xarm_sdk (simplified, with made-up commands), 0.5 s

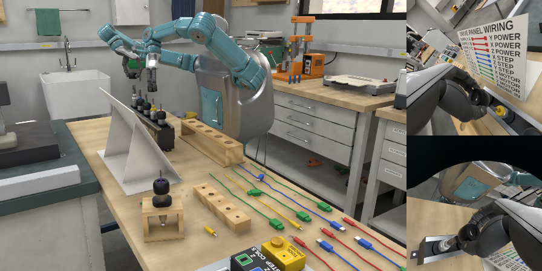R 469 -210 263, 0 0 -100, -76 65 0, 32, tips 15 23 124, 24 71 125, 6 70 125. L 469 46 248, 0 1 -100, -34 -94 -1, 33, tips 14 -23 124, 23 -71 125, 6 -71 125. Base. Camera 966 1353 521, -47 -82 -34, -87 50 0
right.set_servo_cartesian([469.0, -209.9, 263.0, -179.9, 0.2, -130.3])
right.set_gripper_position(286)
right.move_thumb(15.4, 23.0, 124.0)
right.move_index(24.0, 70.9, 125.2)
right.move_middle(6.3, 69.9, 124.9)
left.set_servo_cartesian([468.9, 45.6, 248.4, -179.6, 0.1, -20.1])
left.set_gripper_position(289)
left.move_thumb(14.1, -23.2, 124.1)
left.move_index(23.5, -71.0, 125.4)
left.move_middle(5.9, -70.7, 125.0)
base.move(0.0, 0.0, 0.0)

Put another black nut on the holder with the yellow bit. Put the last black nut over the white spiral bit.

right.set_servo_cartesian([468.2, -208.1, 264.2, -179.8, 0.2, -130.3])
right.set_gripper_position(159)
right.move_thumb(18.2, 48.9, 116.1)
right.move_index(22.3, 57.4, 121.5)
right.move_middle(5.6, 59.2, 121.4)
left.set_servo_cartesian([468.1, 47.4, 249.1, -179.7, 0.0, -20.1])
left.set_gripper_position(156)
left.move_thumb(16.1, -48.9, 116.2)
left.move_index(22.0, -57.7, 122.3)
left.move_middle(5.7, -59.3, 121.0)
base.move(1.9, -7.3, 0.0)
